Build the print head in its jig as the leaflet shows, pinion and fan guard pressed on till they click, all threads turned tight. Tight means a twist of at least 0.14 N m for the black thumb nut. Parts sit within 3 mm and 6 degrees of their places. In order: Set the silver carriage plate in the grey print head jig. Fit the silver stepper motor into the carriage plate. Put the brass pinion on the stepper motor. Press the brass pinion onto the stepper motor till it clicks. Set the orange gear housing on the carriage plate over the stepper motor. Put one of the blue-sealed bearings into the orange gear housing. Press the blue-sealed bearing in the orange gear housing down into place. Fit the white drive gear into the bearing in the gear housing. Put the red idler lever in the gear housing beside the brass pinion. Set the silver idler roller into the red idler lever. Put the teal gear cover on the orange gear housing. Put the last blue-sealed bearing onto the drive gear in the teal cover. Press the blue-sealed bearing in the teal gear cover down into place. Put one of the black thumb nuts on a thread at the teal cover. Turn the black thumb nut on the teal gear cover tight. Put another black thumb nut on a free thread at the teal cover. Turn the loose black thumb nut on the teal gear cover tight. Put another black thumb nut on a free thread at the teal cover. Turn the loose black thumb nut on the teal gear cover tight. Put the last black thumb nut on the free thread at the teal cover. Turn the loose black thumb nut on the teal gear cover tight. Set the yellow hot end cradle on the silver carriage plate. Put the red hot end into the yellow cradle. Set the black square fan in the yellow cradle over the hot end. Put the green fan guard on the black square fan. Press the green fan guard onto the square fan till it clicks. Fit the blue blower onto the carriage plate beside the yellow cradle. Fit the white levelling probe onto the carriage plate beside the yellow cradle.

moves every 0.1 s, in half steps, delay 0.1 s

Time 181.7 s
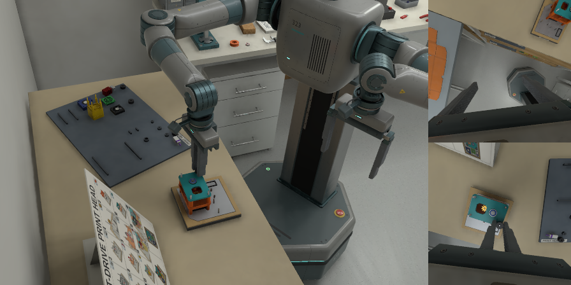C541 R497740491500600500458500591020e463667568 L593702465500600500425500567128e674654456

R500498504500646500500
R500498504500646500500e504490498
R500498504500646500500
R500498504500646500500
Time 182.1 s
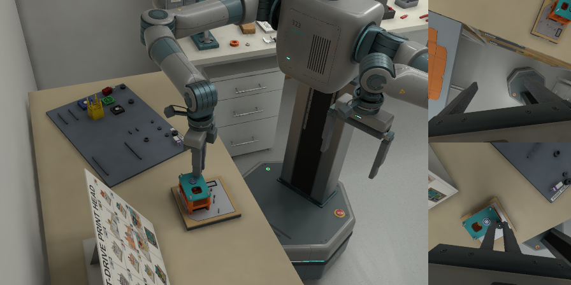C541 R497740491500600500541500591020e463666568 L593702465500600500425500567128e674654456

R500498504500646500500
R500498504500646500500
R500498504500646500500
R500498504500646500500
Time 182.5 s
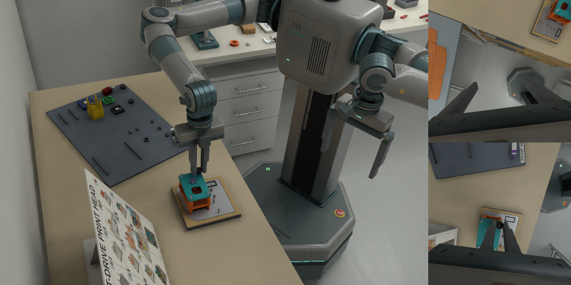C541 R497740490500600501596500529020e463665568 L593702465500600500425500567128e674655456

R501498506500646500500
R501498506500646500500
R501498506500646500500
R501498506500646500500
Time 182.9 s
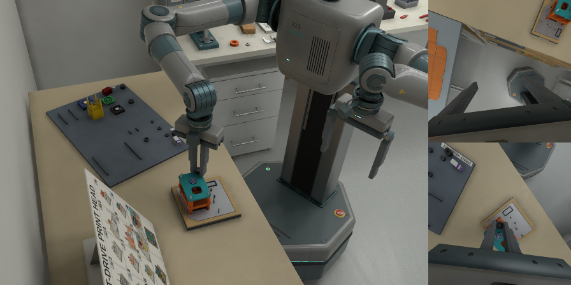C541 R497740490500600500584500446020e463663568 L593702465500600500425500567128e674655456

R501498506500646500500
R501498506500646500500
R502498504500646500500
R502498504500646500500e504484498
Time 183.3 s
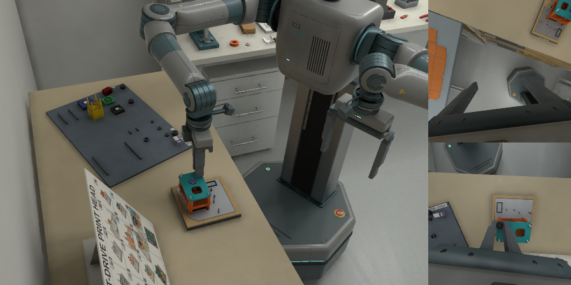C541 R497740491500600500515500401020e463662569 L593702465500600500425500567128e674655456

R501498503500638500500
R501498503500598500500
hold
hold
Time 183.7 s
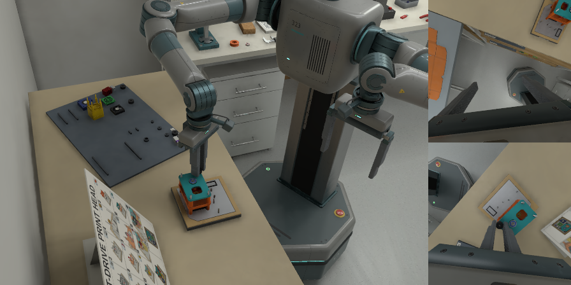C541 R497740491500600500440500420020e464659568 L593702465500600500425500567128e674655456

hold
hold
R501498503500454500510
R501498503500406500508
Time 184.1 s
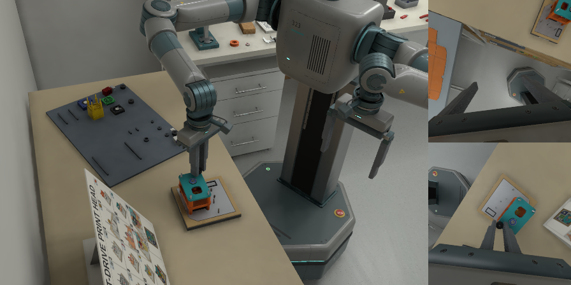C541 R497740491500600500435500424020e464659568 L593702465500600500425500567128e674655456

R501498503500368500500
R500498504500358500500
R500498504500354500500
R500498504500354500500
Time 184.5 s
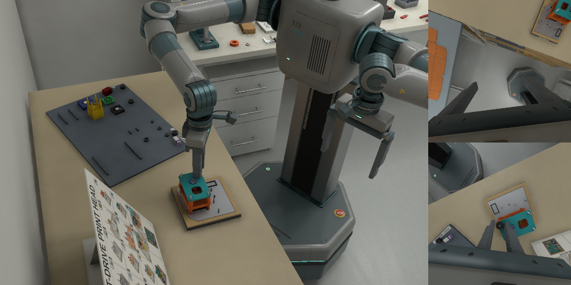C541 R497740491500600500492500400028e463661568 L593702465500600500425500567128e674655456

R501498503500354500500
R501498503500354500500
R501498503500354500500
R501498503500354500500e502506497
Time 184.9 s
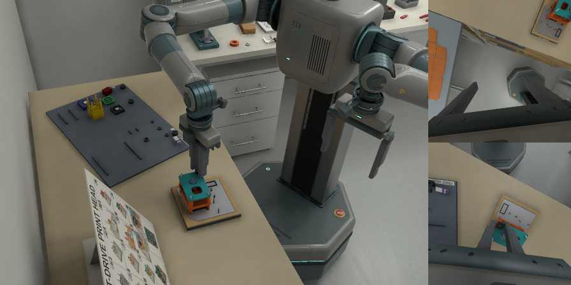C541 R497740491500600501570500428028e463663568 L593702465500600500425500567128e674655456

R499498502500356500500
R499498502500356500500
R499498502500354500500
R501498503500354500500
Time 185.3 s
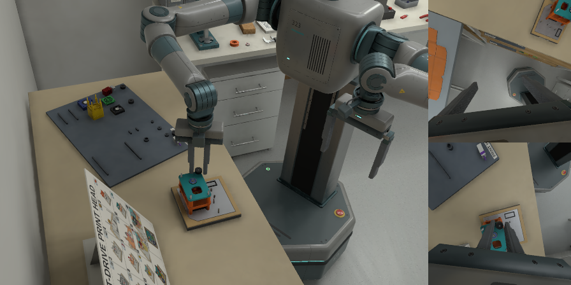C541 R497740491500600501600500505028e463664568 L593702465500600500425500567128e674654456

R501498503500354500500
R500498504500354500500
R500500504500354500500
R500498504500354500500
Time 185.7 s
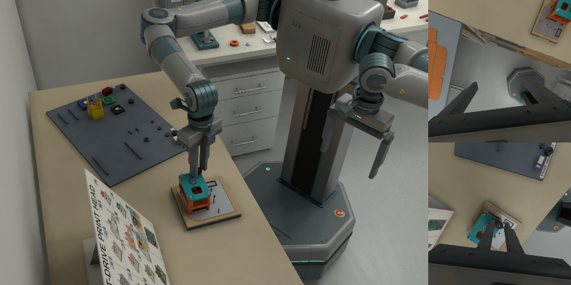C541 R497740491499600500561500579028e463666568 L593702465500600500425500567128e674654456

R501498503500356500500
R499498502500356500500e502502497
R499498502500354500500
R499498502502354501500
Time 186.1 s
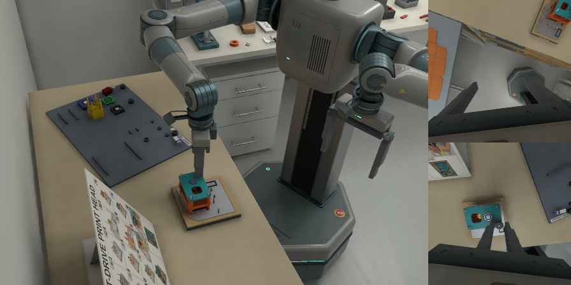C541 R497740491500600500481500598028e462667569 L593702465500600500425500567128e674654456

R501498503502354501500
R501498503500354500500
R501498503500354500500
R501498503500362500500
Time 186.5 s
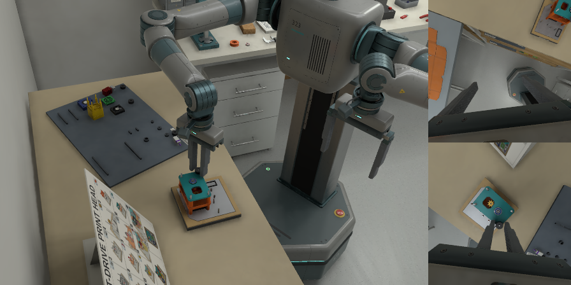C541 R497740491500600500413500550028e462668569 L593702465500600500425500567128e674654456

R501498503500402500500
R501498503500448500500
hold
hold
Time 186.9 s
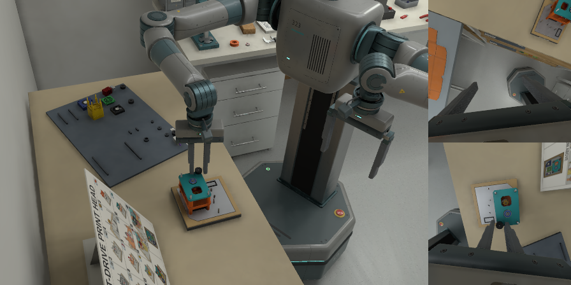C541 R497740491500600500401500489028e462668569 L593702465500600500425500567128e674654456

hold
R501498503500548500472
R501498503500596500500
R501498503500634500500e504496493
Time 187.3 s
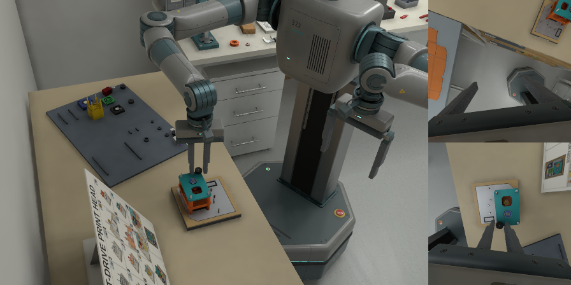C541 R497740491500600500400500492026e462668569 L593702465500600500425500567128e674654456

R501498503500642500500 Le494500499
R499498502500644500500e505490496
R499498502500646500500 Le494510499
R498498503500646500500
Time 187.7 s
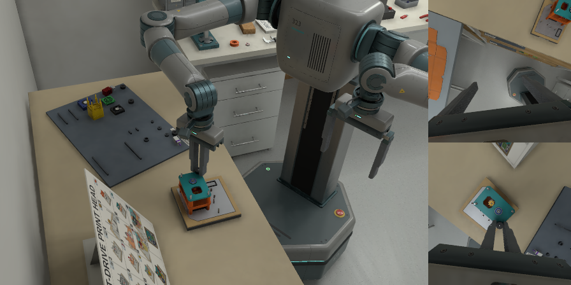C541 R497740491500600500425500566019e463668569 L593702465500600500425500567128e674654456

R498498503499646502500
R498498503499646502500
R498498503499646502500
R500498504500646500500
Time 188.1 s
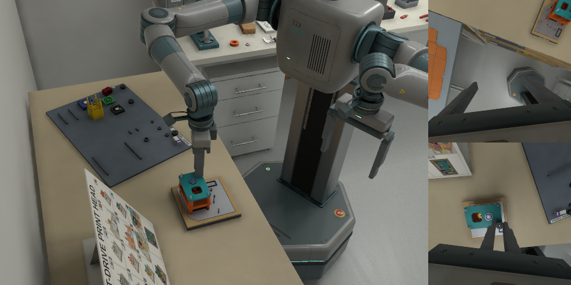C541 R497740491500600500500500600019e463665568 L593702465500600500425500567128e674654456

R500498504500646500500
R500498504500646500500
R500498504500646500500
R500498504500646500500
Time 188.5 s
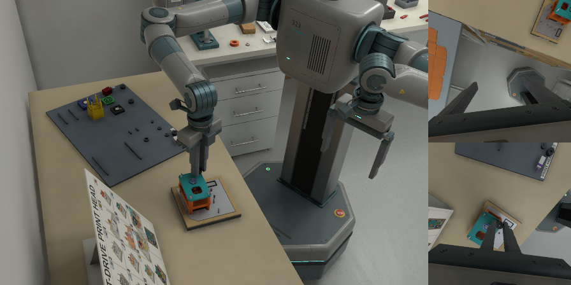C541 R497740490500600500576500565019e463665568 L593702465500600500425500567128e674654456

R500498504500646500500
R500498504500646500500
R501498506500646500500
R501498506500646500500
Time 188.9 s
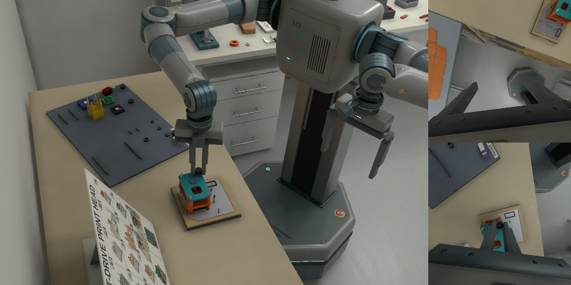C541 R497740490500600500599500486019e463664568 L593702465500600500425500567128e674654456

R501498506500646500500
R500498504500648500500
R500498504500648500500e503486499
R498498503500648500500
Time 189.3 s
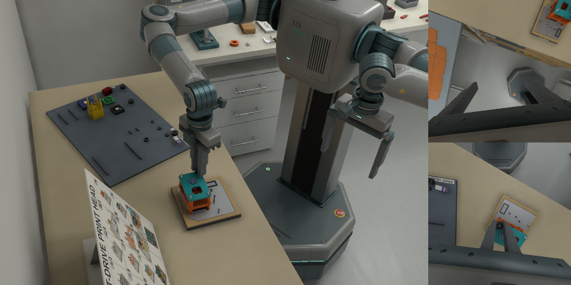C541 R497740491501600500555500417019e463663568 L593702465500600500425500567128e674654456

R498498503500648500500
R498498503500648500500
R500498504500640500500
R500498504500602500500
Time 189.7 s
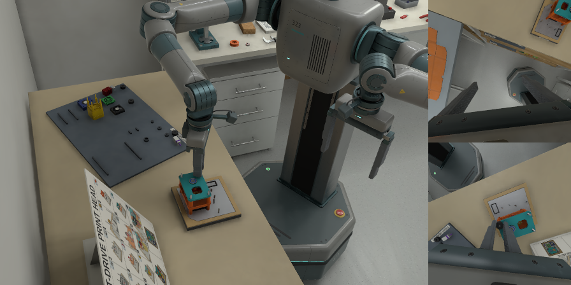C541 R497740491500600500474500403020e463661569 L593702465500600500425500567128e674655456

R501498503500556500500
hold
hold
hold
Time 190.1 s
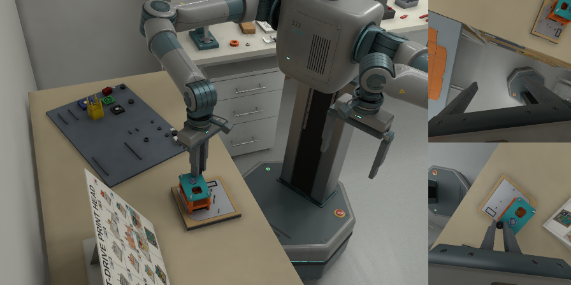C541 R497740491500600500435500424019e463660568 L593702465500600500425500567128e674655456

R500498504500502500513
hold
hold
hold
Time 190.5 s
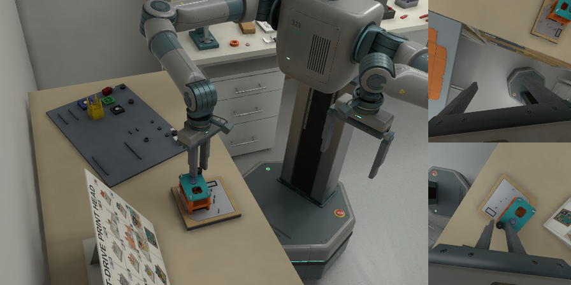C541 R497740491500600500435500424032e463660568 L593702465500600500425500567128e674655456

R499496502
R501488503
R501480503
R501472503
R499470506500498500500
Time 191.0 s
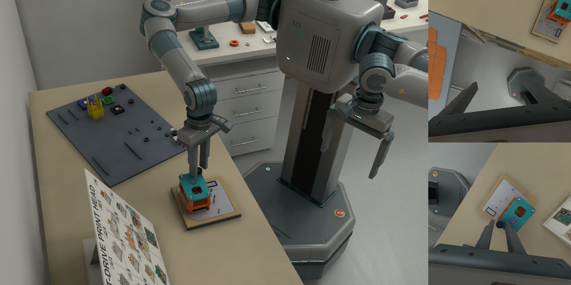C541 R497739491500600500434500425032e463659569 L593702465500600500425500567128e674655456

R493476519500488500500
R485486543500470500500
R472494584500442500500
R459498623500416500500
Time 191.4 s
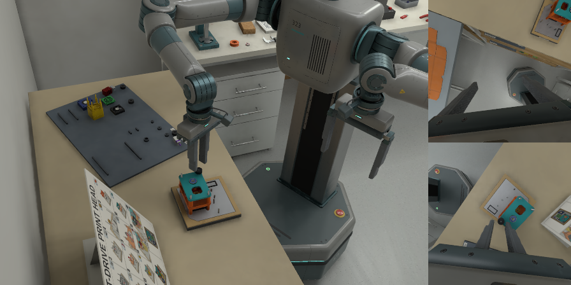C541 R496735493500600500439500420032e462657571 L593702465500600500425500567128e674655456

R448502652500396500500
R444508666501384498500
R444526670501380498500e434522656
R444548670503380499500e444530658
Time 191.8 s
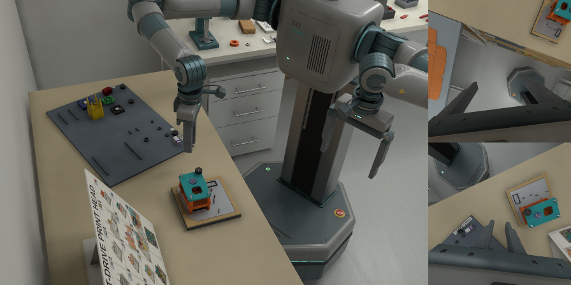C541 R488735515500600499490499401032e450658591 L593702466500600500425500567128e674655456

R447564665503384499500
R450568653502392501500
R461556624502412501500
R471540593502436501500
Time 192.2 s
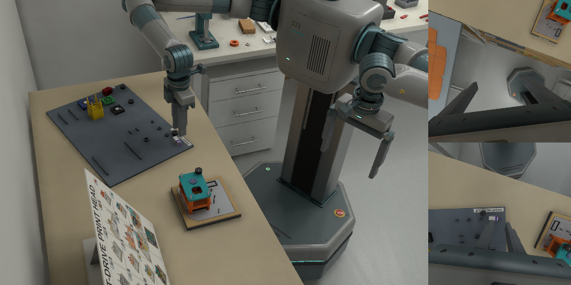C541 R479745543500600500555499417032e441664618 L593702465500600500425500567128e674655456

R483522553503462499500
hold
hold
R501500503
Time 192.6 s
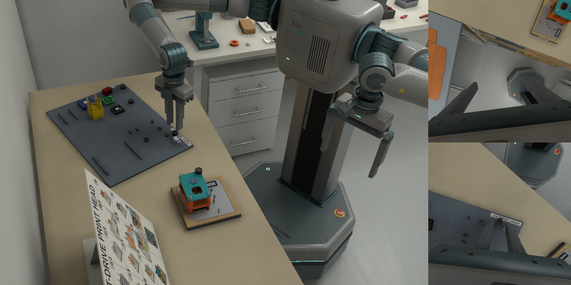C541 R475750555500600500577500436032e440667631 L593702466500600500425500567128e674655456

hold
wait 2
R502498501
R503498499
hold
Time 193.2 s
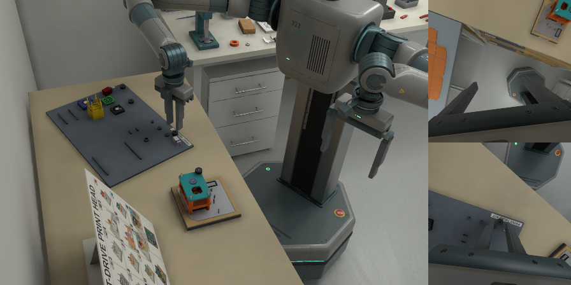C541 R475750555501600501577500436032e440667631 L593702466500600500425500567128e674655456

hold
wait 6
R502506504
R504514505
R505526508
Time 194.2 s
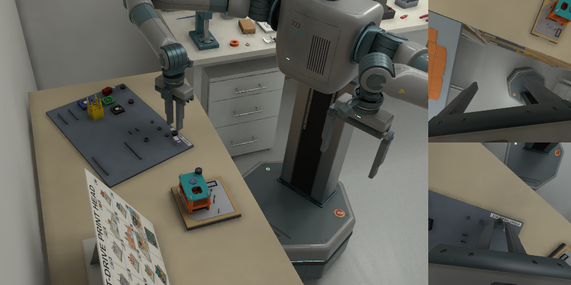C541 R475750555501600501577500436032e440667630 L593702465500600500425500567128e674655456

R505534508
R503536507e498512499
R502532504e500512493
R501520503
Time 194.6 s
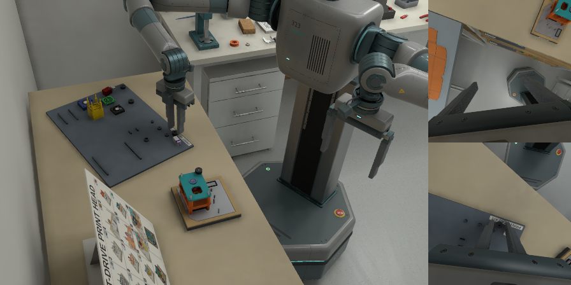C541 R476756556501600501577500436032e440670630 L593702465500600500425500567128e674655456

R502512501
hold
hold
hold
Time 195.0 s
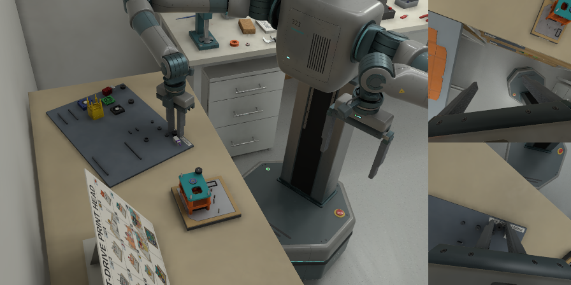C541 R476759556501600501577500436032e440671630 L593702465500600500425500567128e674654456

hold
hold
R501498503499500502468
hold
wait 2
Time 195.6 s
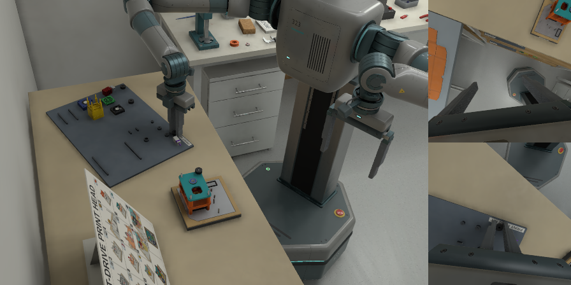C541 R476759556500600501577500436019e440671630 L593702465500600500425500567128e674654456

R500492500
R500482500
R501456494500492500500
R504424482500478500500
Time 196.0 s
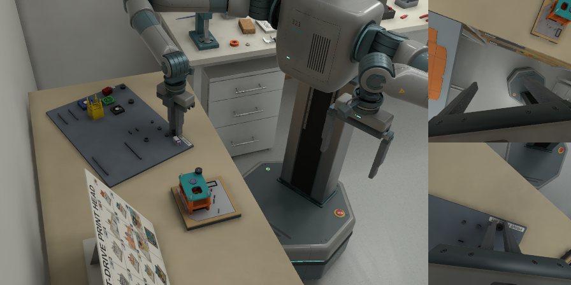C541 R476757556500600500577500436019e440671630 L593702465500600500425500567128e674654456

R509398456500452500500
R514386424501420498500
R518398398501394498500e517444400
R522422382501378498500e524456381
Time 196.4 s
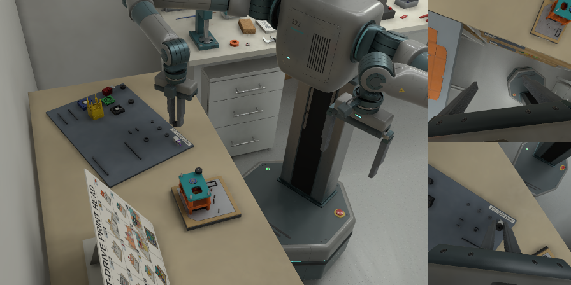C541 R477741547500600500593500463019e440664625 L593702466500600500425500567128e674654456

R522452377500370500500e528476379
R520474376499368502500e532492381
R520490376499366502500
R520498376497366501500
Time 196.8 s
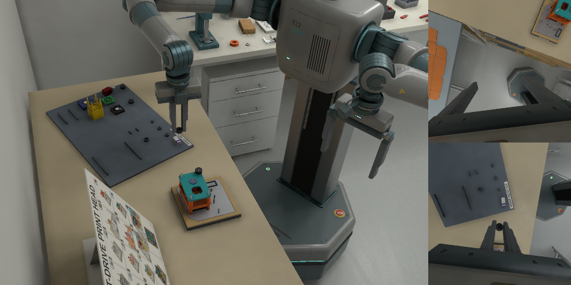C541 R481733526500600502593499537019e445658605 L593702465500600500425500567128e674654456

R520500376498368499500
R518500380497370501500
R520498381499372502500
R519498382499372502500
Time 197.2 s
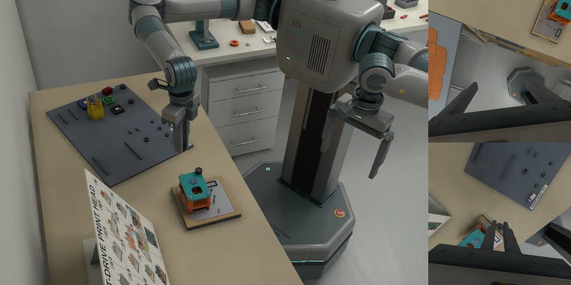C541 R484733505500600501541499591019e452660586 L593702465500600500425500567128e674654456

R519498382499374502500
R518498384497376501500
R518500387497378501500
R516500390497382501500
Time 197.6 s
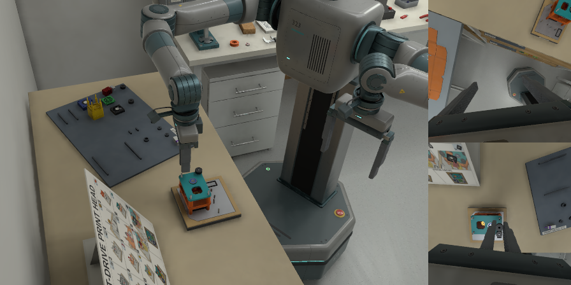C541 R488733484499600501469499595019e463663568 L593702465500600500425500567128e674654456

R516500395497386501500
R514498410497400501500
R511498429496420502500
R507498455496448502500
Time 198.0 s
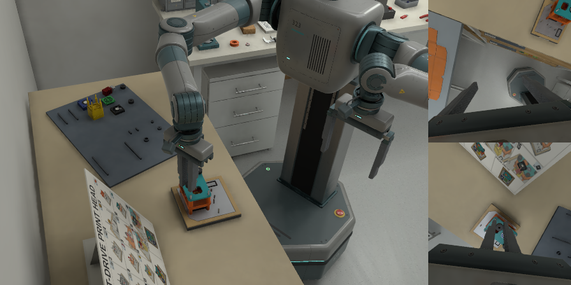C541 R491733467500600500418500557019e478665553 L593702465500600500425500567128e674654456

R502498478497472501500
R500498493499488502500
hold
hold
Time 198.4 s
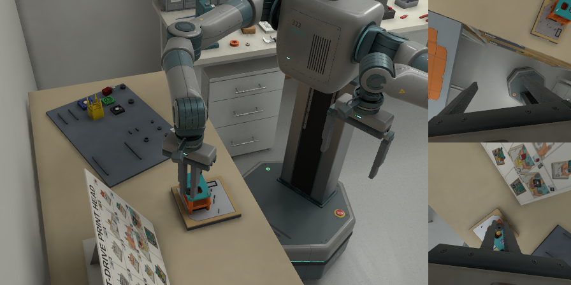C541 R491733462500600499409500542019e484666548 L593702465500600500425500567128e674654456

hold
R500498504
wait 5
R501500506
R504504509
R506510513
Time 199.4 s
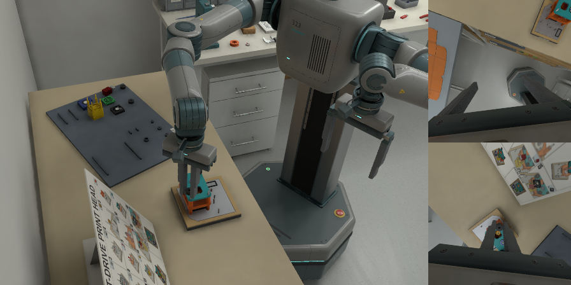C541 R491733462499600499409500542019e484665548 L593702465500600500425500567128e674654456

R507514516498500499500
R503516514
R501514510
R501510506
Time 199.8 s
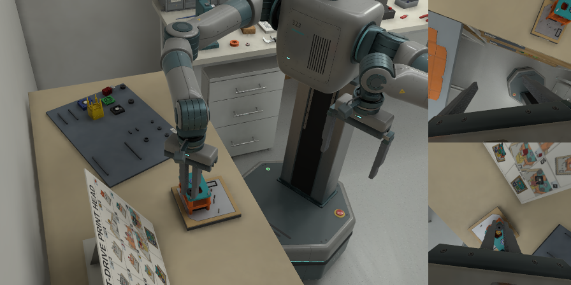C541 R492735464499600498409500542019e481667550 L593702465500600500425500567128e674654456

R501508503
R501504503
hold
hold
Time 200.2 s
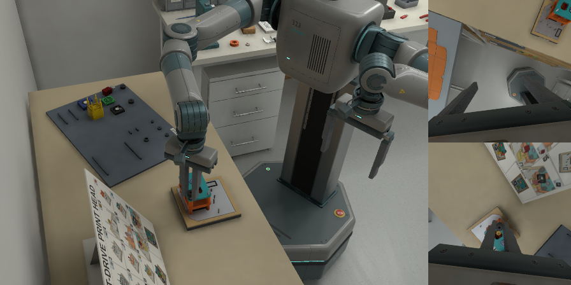C541 R492737464499600498409500542019e481668550 L593702465500600500425500567128e674654456

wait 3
R501500503
R501504503
R501508503
R501510503
